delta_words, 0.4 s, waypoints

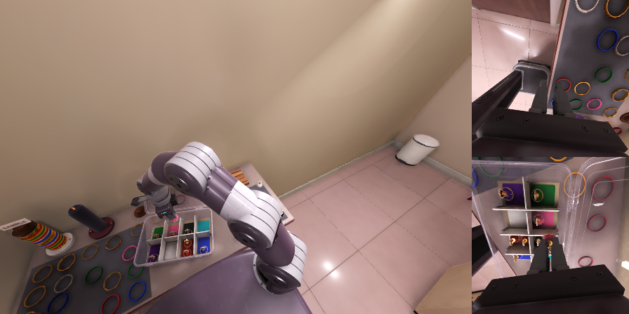R -268 636 305, 1 100 0, -36 0 93, 11. L -462 626 -43, 1 100 0, -44 1 90, 16. Base. Camera 1615, 0 70 72, 100 0 0

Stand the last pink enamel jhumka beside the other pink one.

R left 20 away 1 cw 12 tipleft 1 close 10 L right 0 B500500500
